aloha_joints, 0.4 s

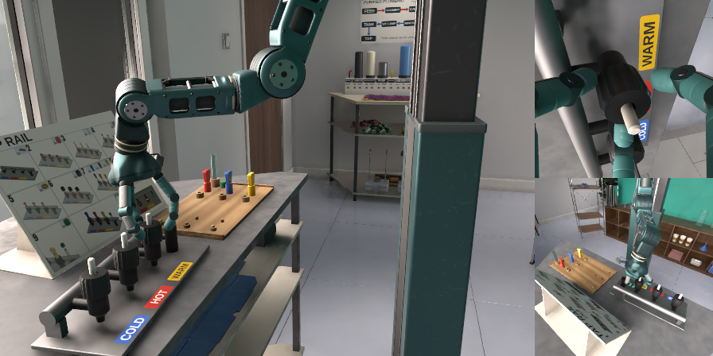R joints -26 15 75 -20 -79 -117, 422 165 98, -25 17 -95, -78 55 30, 51, tips 0 -34 152, 29 17 153, -29 17 152. Torso joints 824. Base. Camera 43 930 439, 18 -94 -29, -98 -18 -3
[-0.447, 0.256, 1.306, -0.352, -1.376, -2.044, 0.34, 0.000, -0.034, 0.152, 0.029, 0.017, 0.153, -0.029, 0.017, 0.152, 0.824, 0.000, 0.000, 0.000]

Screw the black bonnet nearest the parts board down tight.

[-0.446, 0.253, 1.310, -0.291, -1.290, -2.314, 0.27, 0.000, -0.028, 0.152, 0.022, 0.013, 0.153, -0.024, 0.014, 0.152, 0.824, 0.000, 0.000, 0.000]
